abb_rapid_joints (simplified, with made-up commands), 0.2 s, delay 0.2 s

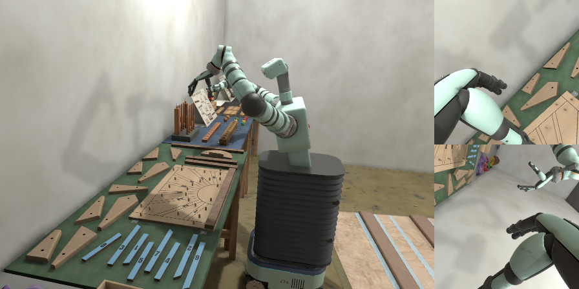R joints 87 79 -39 128 77 -39 -12, 531 -86 362, 90 24 -36, -15 95 26, 81, tips 13 -10 103, 18 89 104, 3 90 105. L joints 124 92 -59 105 139 -121 85, 476 298 407, 0 0 -100, -100 0 0, 81, tips 13 10 103, 18 -89 104, 3 -90 105. Torso joints 148. Base. Camera 127 1631 638, 19 -93 -32, -98 -21 4
T_ROB_R: MoveAbsJ [86.5,78.6,-38.8,127.7,76.8,-39.1,-11.8], v10, fine, tool0;
T_ROB_R: g_MoveTo 80.6;
T_ROB_R: Set_thumb [12.7,-10.4,103.3];
T_ROB_R: Set_index [17.8,89.0,104.3];
T_ROB_R: Set_middle [3.4,89.7,105.3];
T_ROB_L: MoveAbsJ [124.0,92.4,-59.2,104.5,139.2,-121.1,84.7], v10, fine, tool0;
T_ROB_L: g_MoveTo 80.6;
T_ROB_L: Set_thumb [12.7,10.3,103.3];
T_ROB_L: Set_index [17.8,-89.0,104.3];
T_ROB_L: Set_middle [3.4,-89.5,105.2];
Set_torso [147.5];
Set_base [0.0,0.0,0.0];

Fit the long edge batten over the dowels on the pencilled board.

T_ROB_R: MoveAbsJ [77.8,80.0,-33.7,130.6,107.8,-64.6,10.0], v400, fine, tool0;
T_ROB_R: Set_thumb [12.6,-10.3,103.3];
T_ROB_R: Set_middle [3.4,89.6,105.3];
T_ROB_L: MoveAbsJ [124.1,92.4,-59.2,104.5,139.3,-121.2,84.7], v10, fine, tool0;
Set_base [-0.1,0.0,0.0];
